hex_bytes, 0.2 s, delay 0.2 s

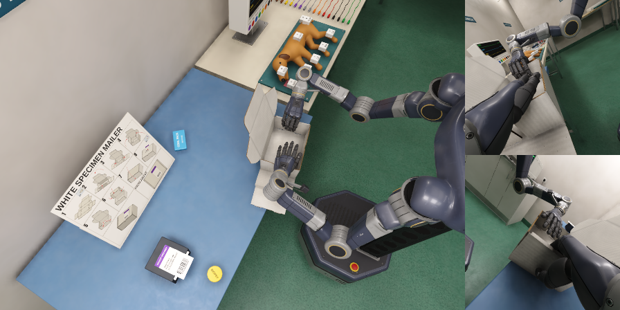R 276 1090 744, -11 94 -32, -26 -34 -90, 5, tips 15 37 123, 20 56 125, 4 57 124, -12 60 120, -28 61 110. L 246 1108 547, 26 92 29, -24 35 -90, 27, tips 48 -106 74, 27 -143 97, 4 -154 102, -18 -145 97, -40 -123 85. Base. Camera 1923, 0 88 48, 100 0 0

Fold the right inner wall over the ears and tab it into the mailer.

7FF7F9815800800800FFF8118167F280080080080080080080080580E7F7812808800800800800800800B5B800800800800800800800800800800800800800800800800800800
